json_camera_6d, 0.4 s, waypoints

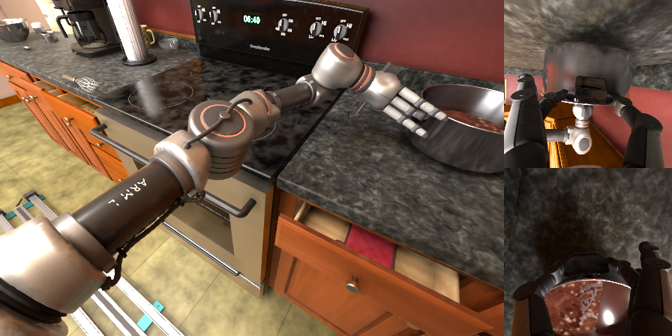R 675 -121 498, 26 74 62, -16 67 -72, 61, tips 0 -43 145, 23 82 144, 0 35 146, -23 82 144. L 402 -149 535, 92 36 16, 14 -67 73, 63, tips 0 43 145, 23 -86 142, 0 -37 146, -23 -84 143. Base. Camera 366, 0 -73 -68
{"right": {"position": [0.675, -0.121, 0.498], "rotation": [0.952, -0.088, -0.295, -0.163, 0.669, -0.725], "gripper": 0.061, "thumb": [0.000, -0.043, 0.145], "index": [0.023, 0.082, 0.144], "middle": [0.000, 0.035, 0.146], "ring": [-0.023, 0.082, 0.144]}, "left": {"position": [0.402, -0.149, 0.535], "rotation": [-0.369, 0.646, 0.668, 0.140, -0.672, 0.727], "gripper": 0.063, "thumb": [0.000, 0.043, 0.145], "index": [0.023, -0.086, 0.142], "middle": [0.000, -0.037, 0.146], "ring": [-0.023, -0.084, 0.143]}, "base": [0.000, 0.000, 0.000]}

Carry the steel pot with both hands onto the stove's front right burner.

{"right": {"position": [0.670, -0.128, 0.483], "rotation": [0.952, -0.090, -0.294, -0.159, 0.673, -0.722], "gripper": 0.046, "thumb": [0.000, -0.011, 0.137], "index": [0.023, 0.081, 0.144], "middle": [0.000, -0.010, 0.128], "ring": [-0.023, 0.081, 0.144]}, "left": {"position": [0.398, -0.155, 0.522], "rotation": [-0.366, 0.647, 0.669, 0.134, -0.675, 0.726], "gripper": 0.048, "thumb": [0.000, 0.011, 0.137], "index": [0.023, -0.089, 0.139], "middle": [0.000, 0.008, 0.129], "ring": [-0.023, -0.084, 0.143]}, "base": [0.000, 0.000, 0.000]}
